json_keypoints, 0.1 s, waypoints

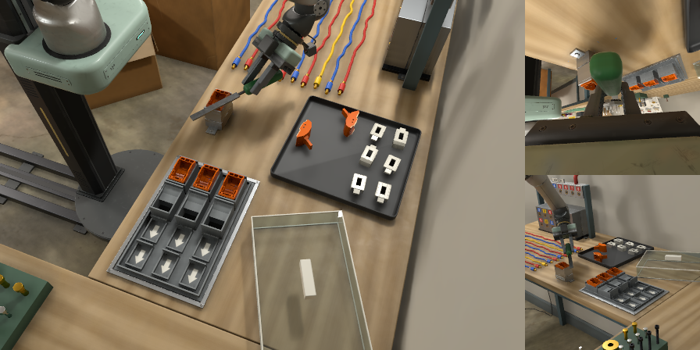R 500 14 102, -40 -62 -68, 81 -58 6, 26. Base. Camera 774 -690 814, -19 54 -82, 94 35 2
{"arm": {"points": [547.6, 88.5, 183.0, 481.6, 27.5, 100.3, 518.6, 1.0, 102.9]}, "base": [0.0, 0.0, 0.000]}

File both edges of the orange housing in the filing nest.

{"arm": {"points": [557.4, 62.7, 188.4, 484.0, 15.4, 103.9, 509.9, -13.0, 106.1]}}
